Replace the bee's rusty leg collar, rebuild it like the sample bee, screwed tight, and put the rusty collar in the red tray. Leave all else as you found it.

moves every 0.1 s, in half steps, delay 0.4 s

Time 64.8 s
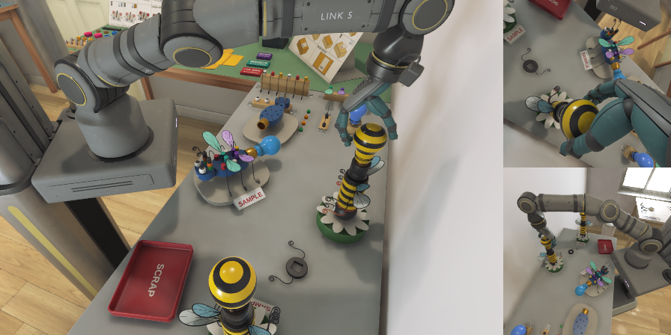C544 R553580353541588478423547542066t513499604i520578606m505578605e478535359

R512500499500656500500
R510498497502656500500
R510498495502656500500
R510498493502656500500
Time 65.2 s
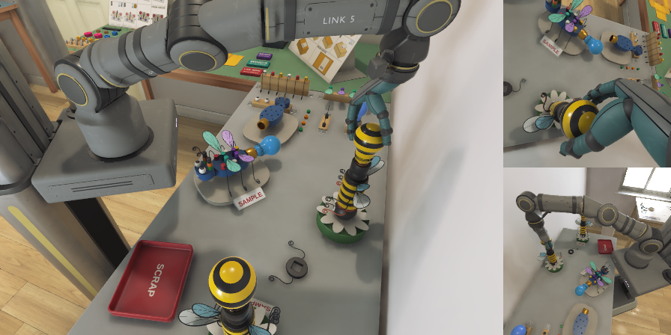C544 R553580353519588457463547580066t513499604i520578606m505578605e480538361

R508498492500656500500
R505498490500656500500
R503498490500656500500e478464497
R501500488500656498500
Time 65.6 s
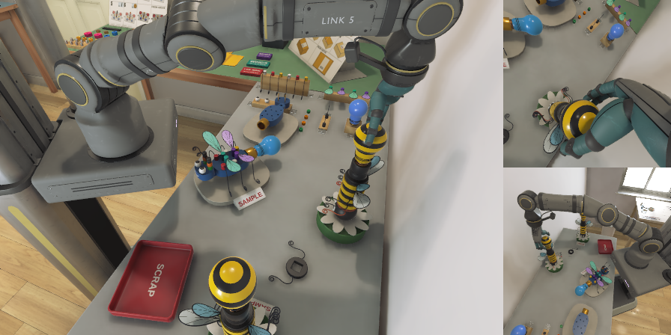C544 R553580353476588459545547576066t513499604i520578606m505578605e479537361

R499500488500656498500
R497500488500656498500
R495500490500656500500
R494498492500656500500
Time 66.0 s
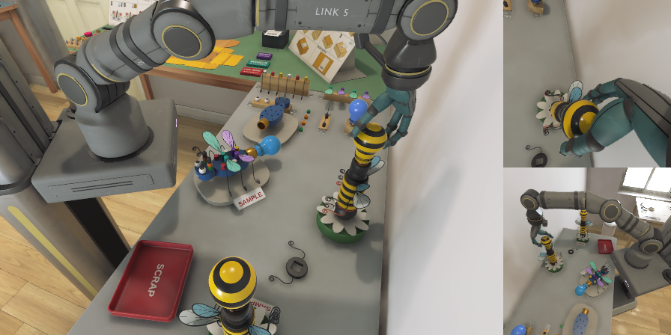C544 R553580353453588491586548516066t513499604i520578606m505578605e476531360

R492498494500656500500
R490498497500656500500
R488500497500656500500
R488500501500656500500
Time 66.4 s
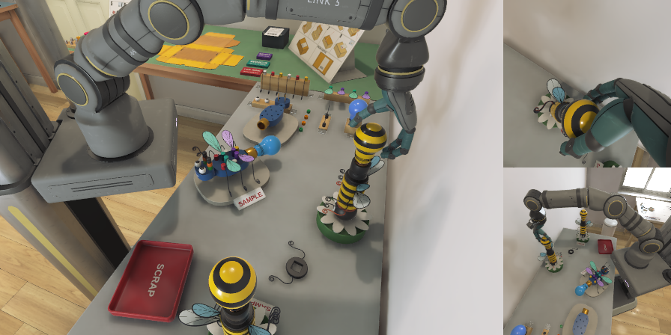C544 R553580353463588530569547445066t513499604i520578606m505578605e473526362

R490500503498656502500
R490500505498656502500
R492500506500654502500
R492500508500648500500e514520505
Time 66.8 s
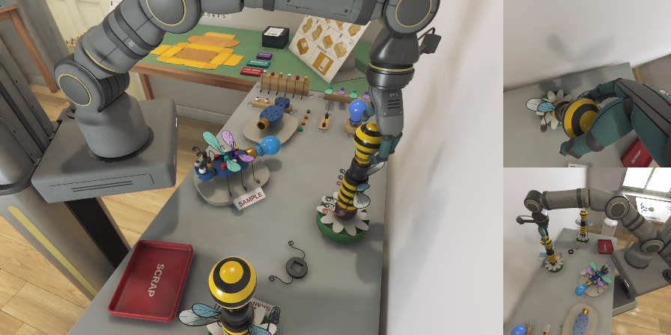C544 R553580353498588547504548412066t513499604i520578606m505578605e473524366

R494500508500636500500e514522501
R496498506500606502500e512520499
R498500504500566502500
hold
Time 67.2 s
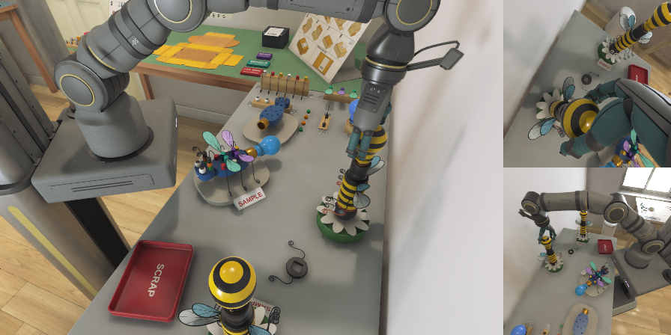C544 R553580353534588532436547440066t513499604i520578606m505578605e475526369

R500500500
hold
hold
R500498498t499504500i500499499m500497500
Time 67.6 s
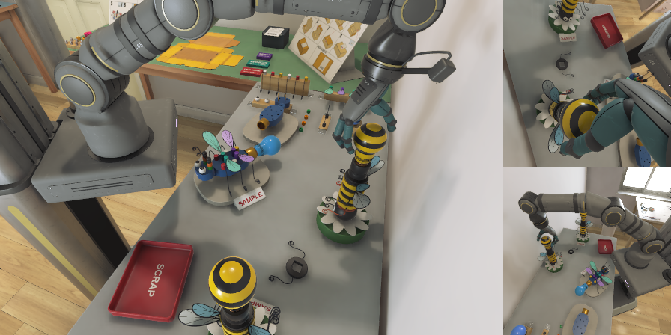C544 R553580353547588507413547486066t513499604i520578606m505578605e477529369

Rt499509500i500494499m500495500
Rt500506500i500490499m500495500
Rt500505500i500494500m500495500
R500500498500490500500t500499500i500499500m500495500
R500500498500474500500m500495500
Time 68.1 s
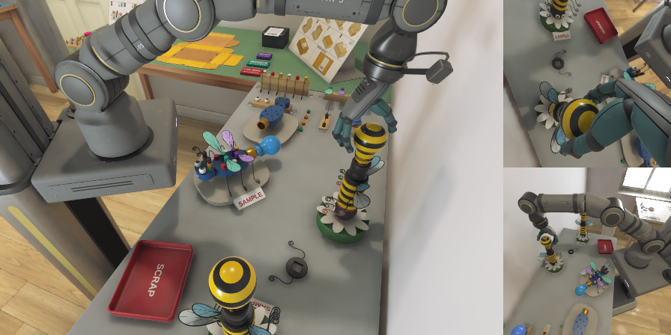C544 R553580353547588504412547494065t513500604i520578606m505578605e477529369

R500502496500448500500t500510500i499494500m500497500
R502500494500422500500t501520498i499489500m500494499
R504500492500392500500t501527496i499486499m500490498
R506500492500370500500
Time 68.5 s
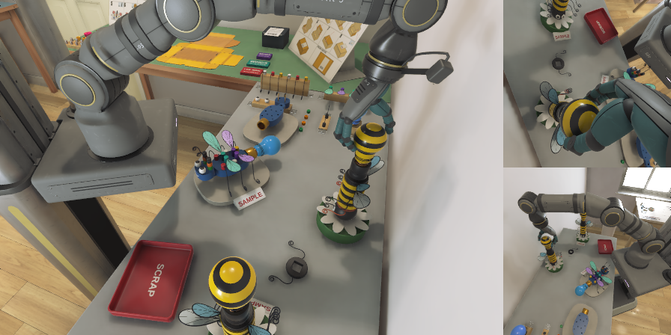C544 R553580353547588504412547493054t513505604i520572605m505572605e477529369

R508500492500354498500t501526496i499485498m500488498
R510500493500348498500t502526496
R510500495500346498500
R512500497500344500500
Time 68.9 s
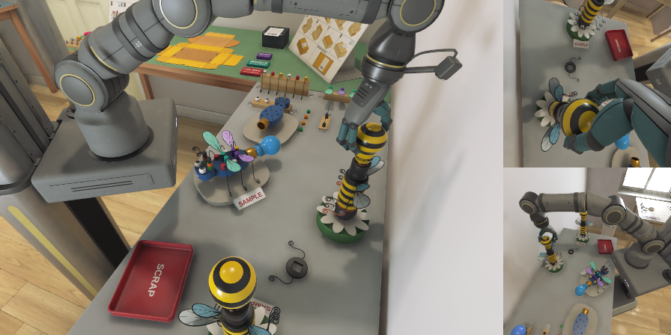C544 R553580353542588521420547462051t513507604i520570605m505570605e476527369

R512500499500344500500e495502472
R512500503500344500500e498508470
R512500505500344498500e501512472
R510500507500344498500e505518476
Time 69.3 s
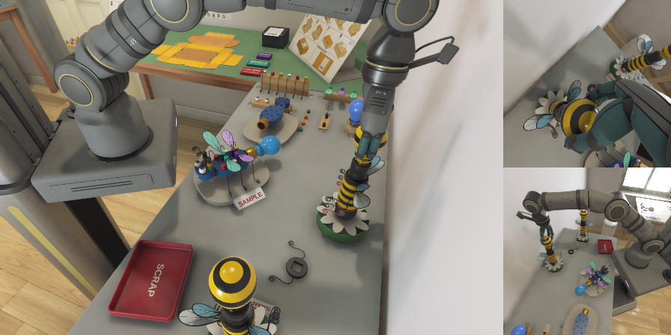C544 R553580352515588545473547416050t512507604i520570605m505570605e473524367

R509500510500344498500e507522478
R507500510500344500500
R505500512500344500500
R501500512500344500500
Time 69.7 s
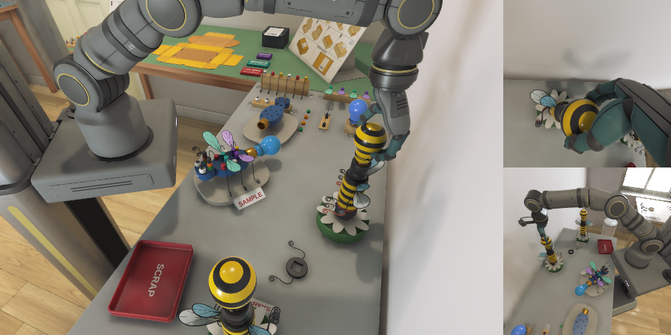C544 R553580352475588540545547424050t512507605i520570605m505570605e473525363

R499498512500344500500
R497498510500344500500
R495500510502344500500
R492500508502344500500
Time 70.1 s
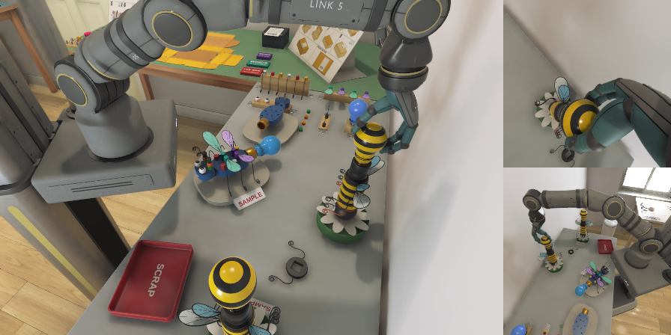C544 R554580353454588508587547484050t512507604i520570605m505570605e474529360

R490500507500344500500
R488500505500344500500
R488500503500344500500
R488500501500344500500
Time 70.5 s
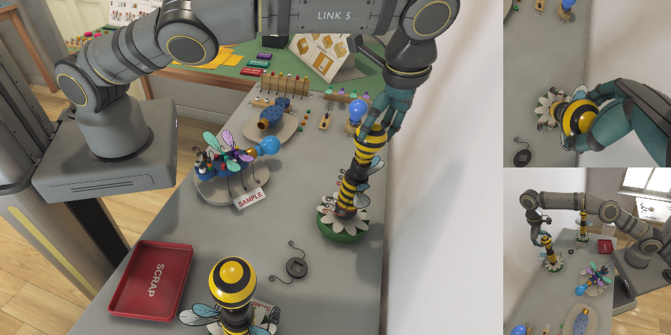C544 R554580353463588470569547555050t512507605i520570605m505570605e477535360

R488500497500344500500
R488498495500348500500
R492498494500364500500
R494498494500388502500
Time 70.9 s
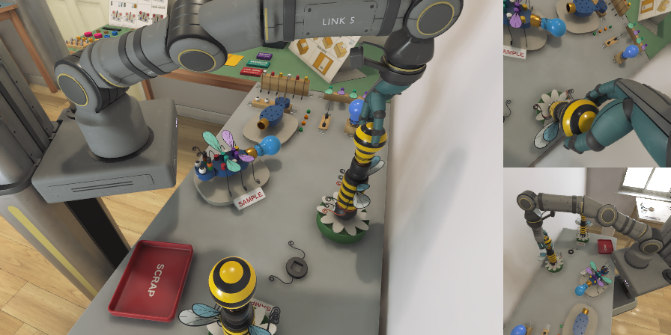C544 R553580353499588453503547588050t512507605i520570605m505570605e479538361

R496498496500428500500
R498496496500462500500
R500494498
R500492500
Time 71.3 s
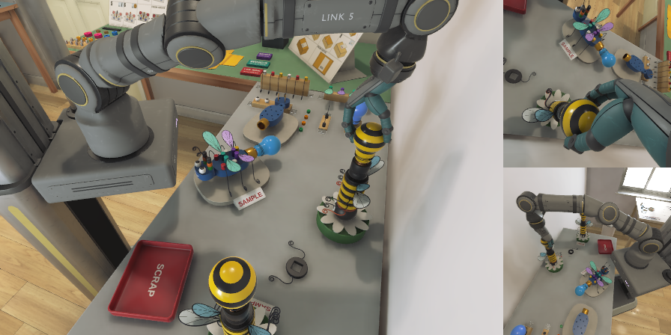C544 R553580353534588467437547562050t512507605i520570605m505570605e478536360

hold
R500496500
Rt503527495m500489498
hold
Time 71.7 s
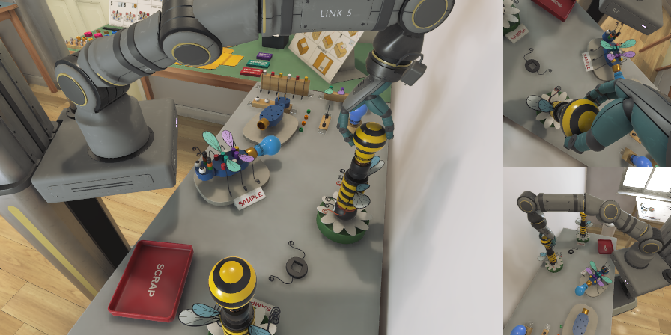C544 R552580353542588479421547539050t512507605i521570605m505570605e477535360

hold
R500490500t502523497i498488499m500491498
R498480502500504500500t502521497i498489499m500492498
R491478514500514500500t501519498m500493499
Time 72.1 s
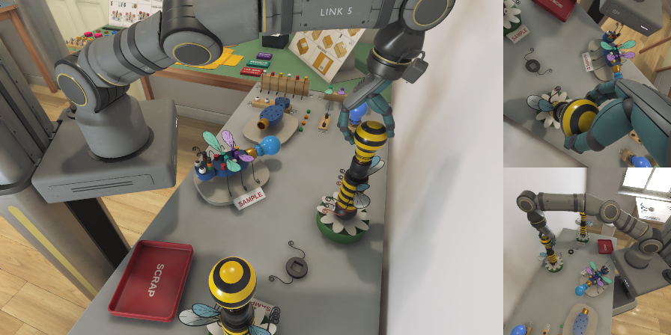C544 R553579353542588479421547539050t512507605i521570605m505570605e478535360

R482482531500526500500t501517498i499490499e481470489
R471498552500536500500m500494499
R459514568500544500500t501516498
R454530576500548500500t501515499i499491499
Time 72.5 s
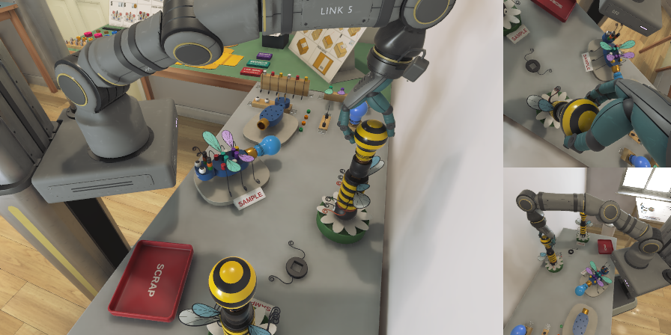C544 R553578353542588479421547539051t513507604i520570605m505570605e478535361

R454540576500550500500
R456548570502550502500t500515499m501495499
R461552564502548502500t500515499
R465558558502548500500i499492500
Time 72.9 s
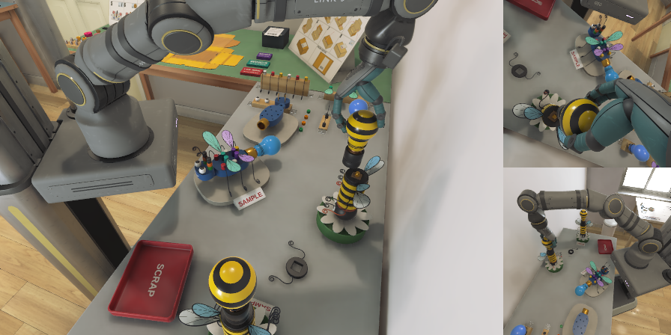C544 R550577358539588474427547550051t513507604i520570605m505570605e474529359

R471564550502548500500
R476570543502550500500t501514499
R480576537502550500500
R484580531500550500500
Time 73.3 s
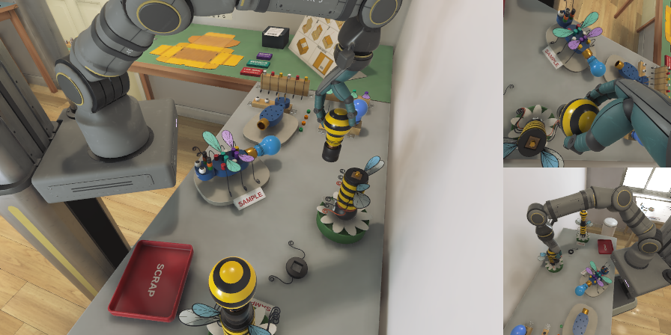C544 R541584371529588463445547569051t513506604i520570605m506570605e468522358

R487584525500548500500
R493590516500548500500
R497594510502548500500
R500592506502544500500
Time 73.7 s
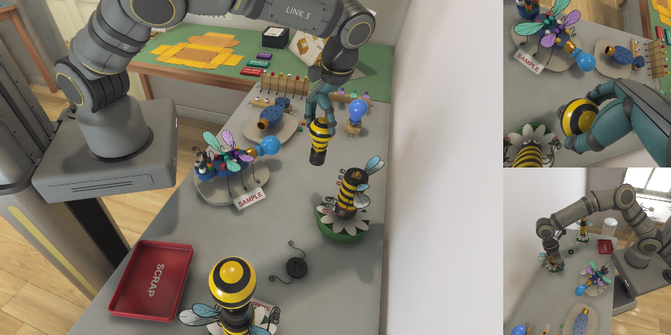C544 R537593377520588457463547580051t512507604i520571605m506571605e467520360

R500582502500538500500
R500564500500528500500
R500546500
R500532500
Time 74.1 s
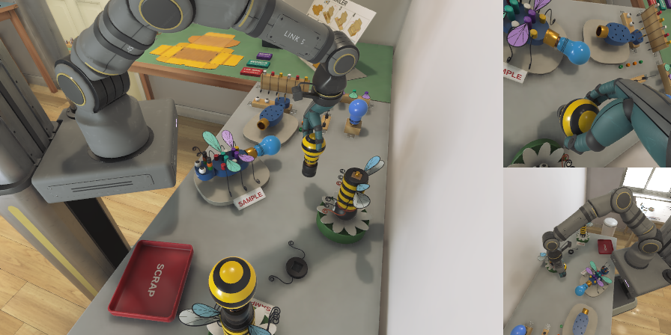C544 R535607381508588453486547587051t512507604i520571605m506571605e470523361

R500524500
R500516500
R500508500
hold
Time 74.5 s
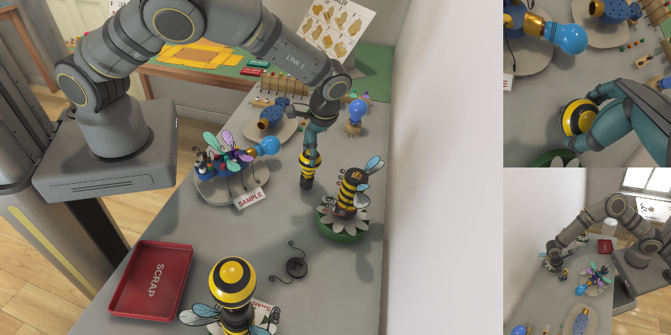C544 R535621382497588453505547588051t512507604i520571605m506571605e473527361

hold
Rt501507500i500496500m500497500
Rt500501500i500501500m500500501
Rt500499500m500501500
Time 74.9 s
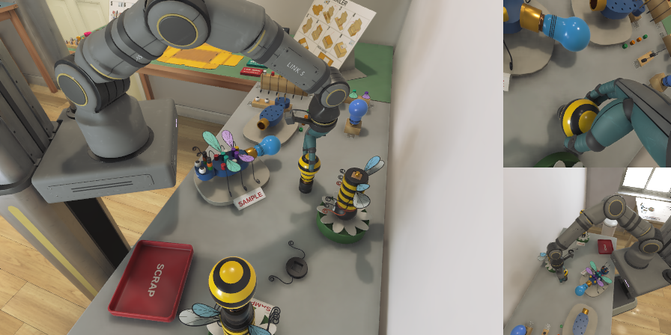C544 R535624382497588453506547588051t512506604i520570605m506570605e474528361

Rt500499500i500502500m500502500
Rt500499500i500502500m500503499
Rt500498500i500503500m500503500
Rt500492500i500509500m500508500
Ri500509500m500509500
hold
Rt501499500
hold
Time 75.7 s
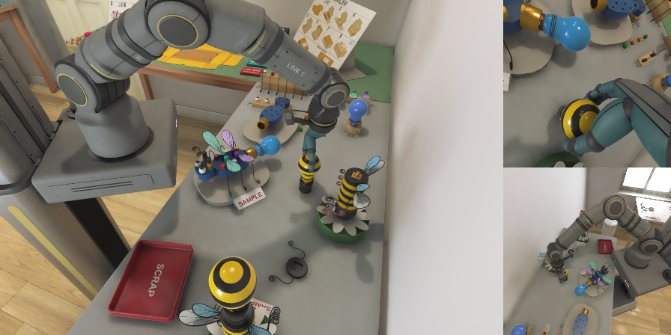C544 R535624382497588453505547588058t512503604i520573605m506573605e474528361

hold
R500492500
R500478500
R500460500
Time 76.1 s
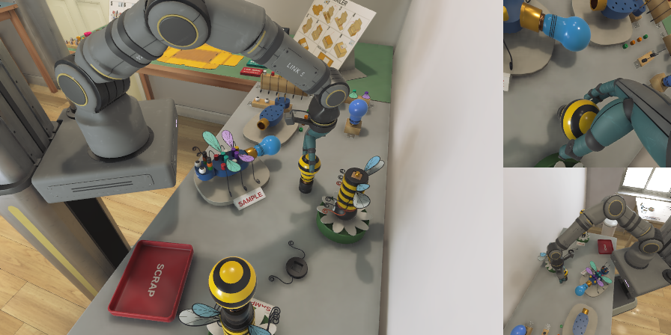C544 R535624382497588453505547588073t513496604i520582605m506582605e474528361

R500444498
R500440498500506500500
R502446498504516500500
R504452498506528500500
R506454496510538499500
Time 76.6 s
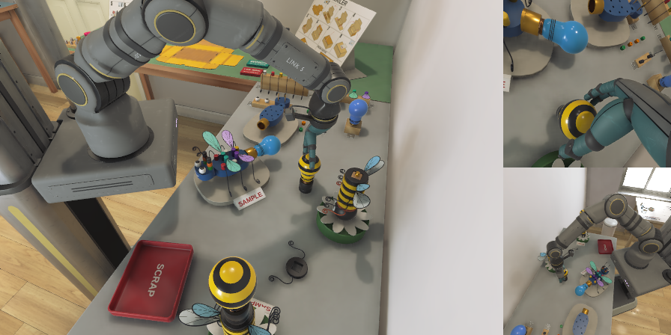C544 R535621382497588453506547588073t513496604i520582605m506582605e473527361

R506454494512544499500
R505454490512548499500e479480487
R507456488512548499500
R509458486512548497500
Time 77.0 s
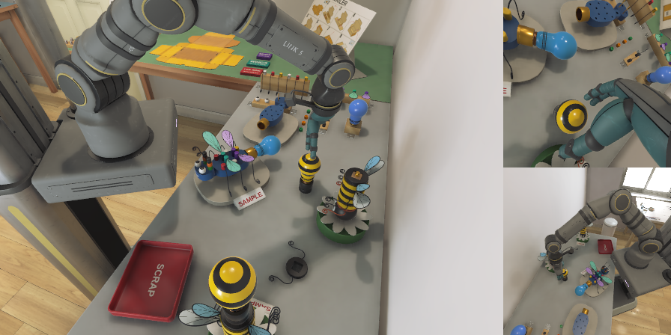C544 R535612382493589455514545588073t513496604i520582605m506582605e470523361

R511460483512548497500
R511462481512548495500
R511466479510548495500
R513468477510548495500
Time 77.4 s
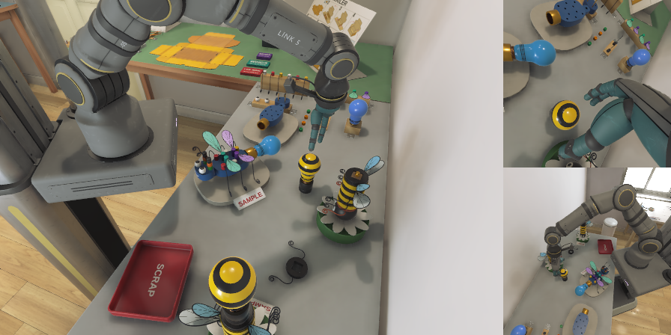C544 R536605380483592464536539584073t513496604i520582605m506582605e467520360

R515470475510548493500
R517472473510548493500
R517476471510548491500
R518478469510548491500
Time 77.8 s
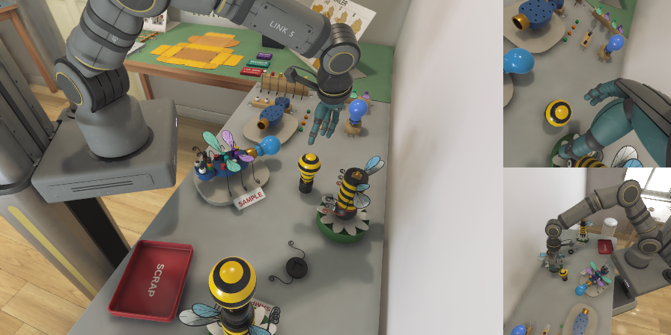C544 R537599378478594475559533574073t513496604i520582605m506582605e463516359

R518480467508548492500
R520482467508548492500
R520484465507548490500
R522486463505548490500
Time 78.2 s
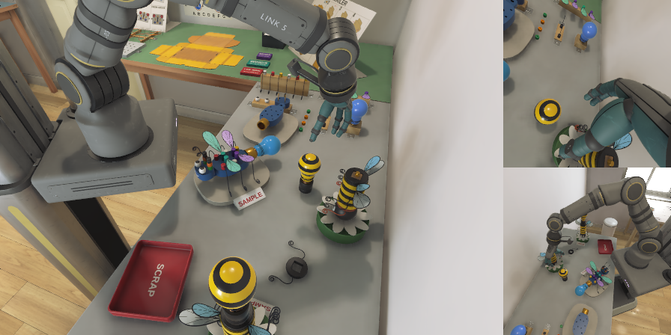C544 R539595374476596487577527557073t513496604i520582605m506582605e460514359

R524488459505548490500
R524492459505548490500
R526494457503548488500
R526494455503548488500
